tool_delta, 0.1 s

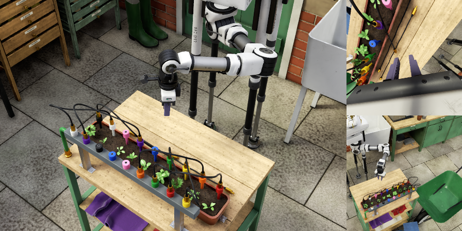R -36 1145 1140, -6 100 0, -8 0 100, 25. Base. Camera 2199, -1 72 70, 100 1 0

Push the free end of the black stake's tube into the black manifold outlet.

R480477552500497527500
